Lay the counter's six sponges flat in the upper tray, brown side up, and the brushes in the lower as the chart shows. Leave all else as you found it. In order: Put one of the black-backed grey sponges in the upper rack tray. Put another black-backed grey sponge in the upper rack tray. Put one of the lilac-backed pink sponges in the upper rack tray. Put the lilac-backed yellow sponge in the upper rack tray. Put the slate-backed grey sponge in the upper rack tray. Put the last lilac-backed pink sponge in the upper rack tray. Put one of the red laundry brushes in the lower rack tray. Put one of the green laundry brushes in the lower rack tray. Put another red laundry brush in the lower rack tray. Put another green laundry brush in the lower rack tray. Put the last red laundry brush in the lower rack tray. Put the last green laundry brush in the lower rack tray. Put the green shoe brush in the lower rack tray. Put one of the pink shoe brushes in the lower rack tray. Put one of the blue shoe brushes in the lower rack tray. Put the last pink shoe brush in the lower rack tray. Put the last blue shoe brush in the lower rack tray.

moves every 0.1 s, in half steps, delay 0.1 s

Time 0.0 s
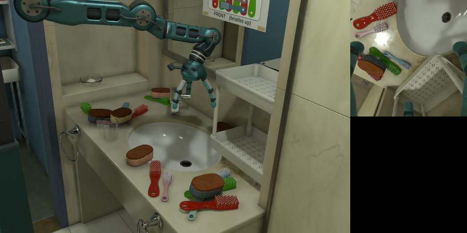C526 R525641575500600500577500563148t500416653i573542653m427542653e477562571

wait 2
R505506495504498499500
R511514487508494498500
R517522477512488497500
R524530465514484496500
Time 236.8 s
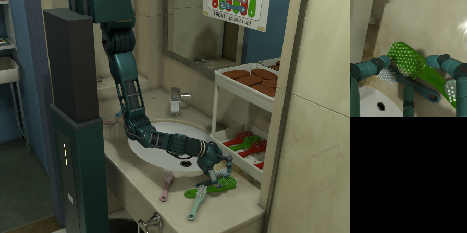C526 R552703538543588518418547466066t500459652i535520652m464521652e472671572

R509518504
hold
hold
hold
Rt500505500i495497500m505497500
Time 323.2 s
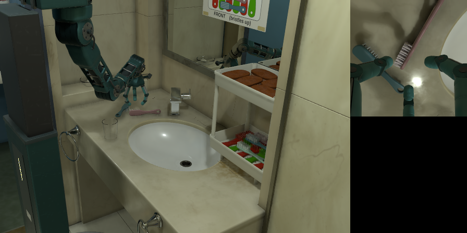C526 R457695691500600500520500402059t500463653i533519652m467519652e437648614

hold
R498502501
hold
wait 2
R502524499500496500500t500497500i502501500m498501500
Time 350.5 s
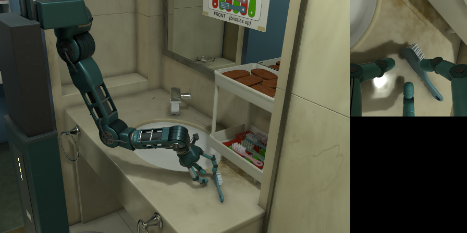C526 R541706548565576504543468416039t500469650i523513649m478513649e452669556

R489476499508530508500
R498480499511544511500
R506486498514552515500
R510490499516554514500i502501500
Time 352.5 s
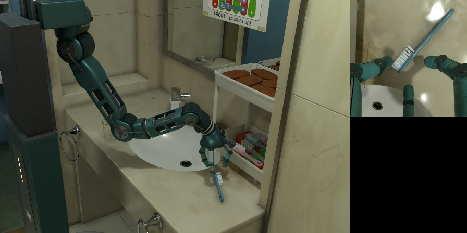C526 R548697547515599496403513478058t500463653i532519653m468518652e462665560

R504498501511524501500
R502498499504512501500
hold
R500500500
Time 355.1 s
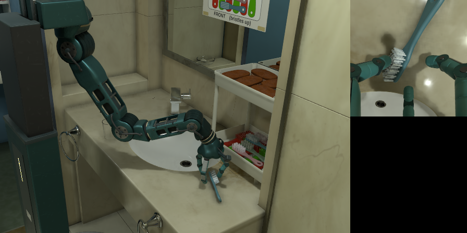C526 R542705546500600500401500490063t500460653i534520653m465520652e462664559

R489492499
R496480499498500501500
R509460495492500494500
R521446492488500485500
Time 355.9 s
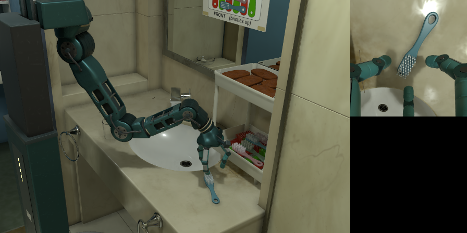C526 R545693543511599490401510489063t500460653i534520653m465520652e462665560

hold
hold
R491514513500498500500t500504500i497498500m504498500
R482528524500496500500t500504499i495497499m504498499
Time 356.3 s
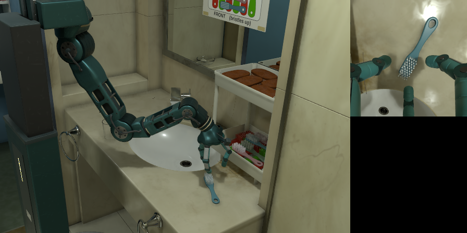C526 R545693543513599489401512489063t500460653i534520653m465520652e462665561

R480540526500496500500t500502500i498499500m501499500
R483546521t500503500i497498500m502499500
R489548513500498500500t500506499i493496498m507496499
R495548505t500501500i498499500m501499500
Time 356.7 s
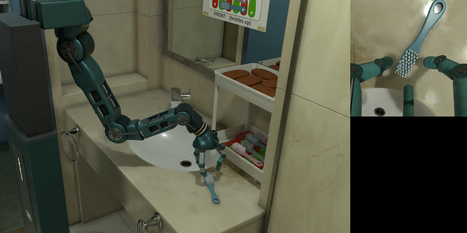C526 R541702548513599489402512487055t500464653i530517652m468518652e456668563

R500542500i502501500
R500534500
R500518500
hold
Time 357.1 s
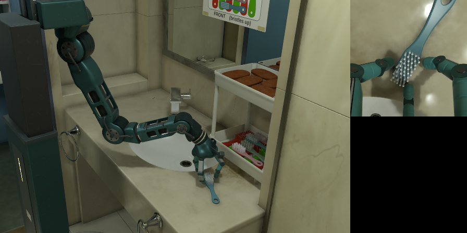C526 R541710548513599489402511486053t500465652i530517652m470518652e453670564

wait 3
Rt500506500i496498500m504498500
Rt500511500i491495500m509495500
Rt500511500i490494500m509495500
Rt500505500i496498500m503498500
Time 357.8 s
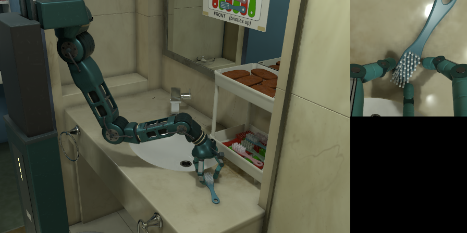C526 R541710548513599489402512486046t500470653i527516652m473516652e453670564

hold
Rt500506497i495497497m506496497
Rt500510496i489494495m512493495
Rt500512495i487492494m514492494
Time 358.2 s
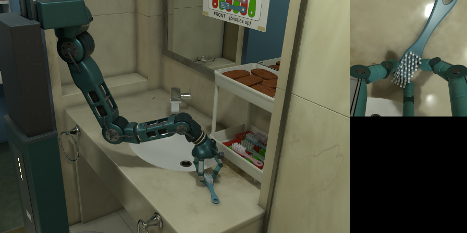C526 R541710548513599489402512486038t500474653i524514652m476514652e453670564

R500490500
R500470500i489494496
R505444505501498498500m511493495
R513424511501494496500m508495497
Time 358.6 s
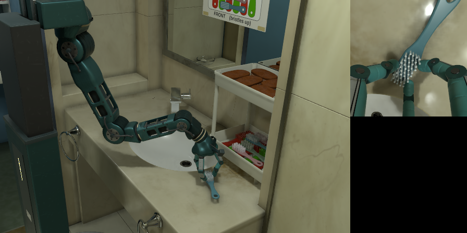C526 R541706548514598489402512486034t500474653i522513651m479512651e453670564

R531416525502484493500
R554420546507472488500
R567434557508468485500
R567450557507468486500i490493496m508494497
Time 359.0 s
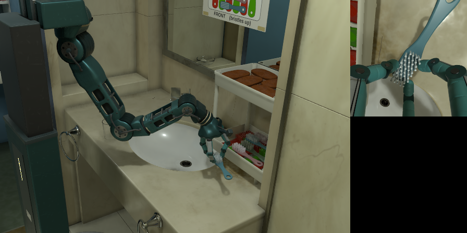C526 R550688556522597495406520472034t500474653i522513651m479512651e461666563

R563464556507472486500i491493496m508494497
R558478553507476488500i491493495m508494496
R548488547508480492500i491493495m508493496
R537498538508484498500i491492495m508493496
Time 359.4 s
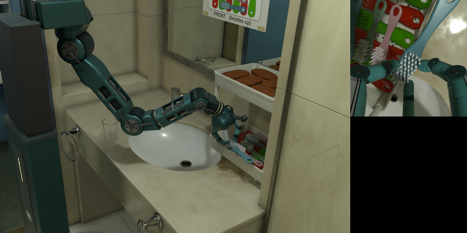C526 R564682568531595505416529455034t500474653i522512651m479512651e470660564

R523502523i491492496m507493497
R509502510502496499500i491492496m507493497
Ri492492496m507493497
Ri492492496m507493497
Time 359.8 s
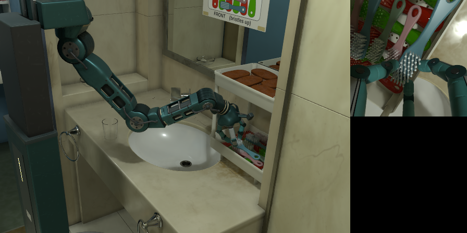C526 R568682572530595510419531451034t500474653i522512651m479512651e475656565

Ri492491496m507493497
R504506507501500504500i492491496m507492497
R510518522503496510500i492491496m507492496
R512528530500494515500i492491496m507492496
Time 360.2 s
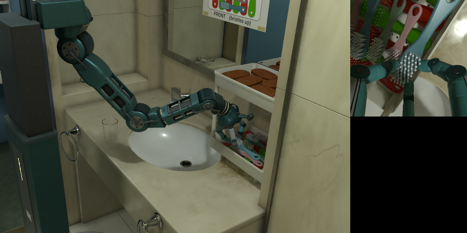C526 R568683573528595510418530451034t500474653i522512651m479512651e475656565

R505532528493492521500i492491496m507492496
R497530519490494523500i492491496m506492497
R492522515489496522500i492491496m506492497
R492516508490498517500i493491496m506492497
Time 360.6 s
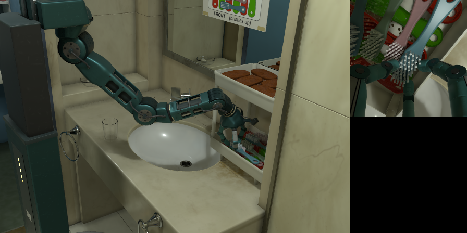C526 R568690579513599507417514446034t500474653i522513651m479512651e481650567

R495514505492498510500i493491496m506492497
R497512503t500513495i493490496m506492497
Ri493490496m506492497
Ri493490496m505492497
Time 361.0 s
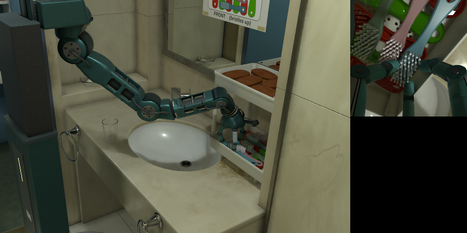C526 R568692580506600503417507445034t500474653i522513651m479512651e484647569

Ri493490496m505492497
Ri493490496m505492497
Rt500507498i497495499m502496499
Rt500499500i499500500m499500500
Ri501500500
Rt500499500i501501500m498501500
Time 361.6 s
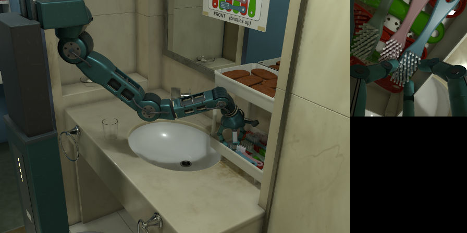C526 R568692580506600503417507445036t500472653i522513652m479512651e484647569

Rt500499499i502501499m497502500
Rt500498499i503502499m496502500
Rt500496499i506503500m493504501
Rt500496500i507504501m491505502
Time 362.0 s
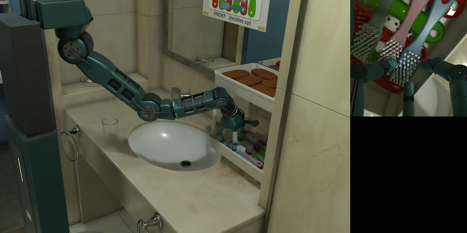C526 R568692580506600503417507445039t500469652i524514651m479512650e484647569

Rt500498500i507504501m489506502
Ri506503501m489506502
R497502497499500498500i504503501m491505502
R497494497500500494500i503502502m493504502
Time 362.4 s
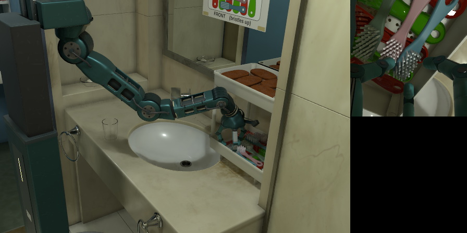C526 R568692580506600502417507445052t500466652i531518652m471517652e484647569

R495488497499500490500
R495482497499500488500i498499500
R493480498498500486500i496498499
R494478500500500485500m499500500
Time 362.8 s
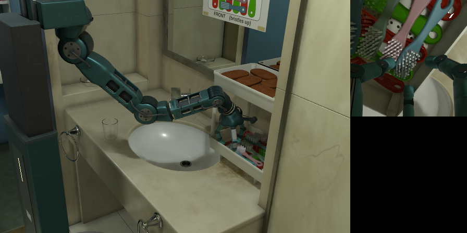C526 R567689579514599502418512445056t500466652i532518653m466519653e482650569

R496484501501500489500m504498499
Rm505497499
hold
hold
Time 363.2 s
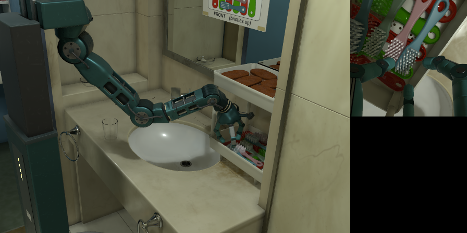C526 R567686579520598502419518445052t500466652i529517652m469518653e478654569

hold
R488490495505496497500
R477478492510490491500
R464470489515482486500
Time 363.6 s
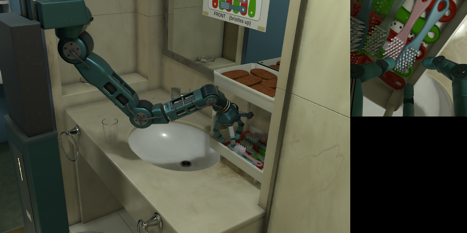C526 R565685579522597505420521444051t500466652i529517652m471517653e477654569

R451464488518476481500
R441456487517472477500
R435450490514468474500
R440448493509466471500
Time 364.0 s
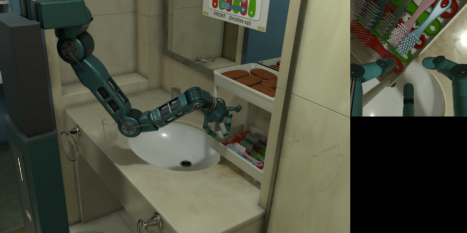C526 R555676577535591521436539434051t500466652i529517652m471517653e468661563

R445446496504466470500
R444438499499464467500
R440432502496460464500
R438430502493460460500
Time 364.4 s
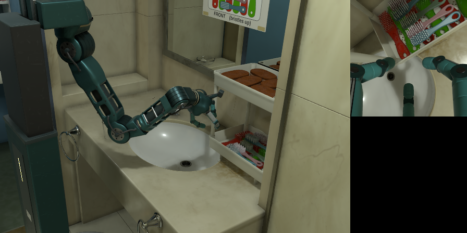C526 R542663576549581533467552421051t500466652i529517652m471517653e459666559

R440430502491462459500
R442434501492466461500
R449442501493470465500
R461456502495476472500
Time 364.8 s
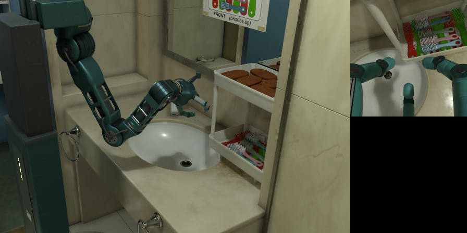C526 R530648577561566543505551414051t500466652i529517652m471517653e455667555

R476470502497484480500
R488484501497492490500
hold
hold
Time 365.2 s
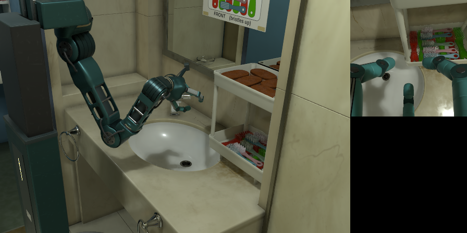C526 R525642577565560547520547414051t500466652i529517652m471517653e454667553

hold
hold
hold
hold
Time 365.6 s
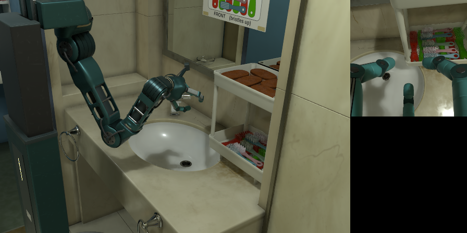C526 R525642577565560547520547414051t500466652i529517652m471517653e455667553

hold
hold
hold
hold
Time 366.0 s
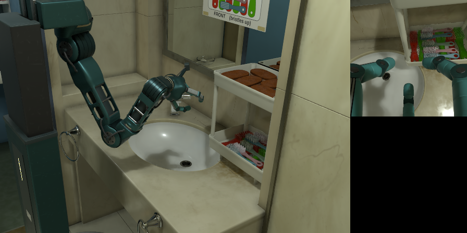C526 R525642577565560547520547414051t500466652i529517652m471517653e455667553

done
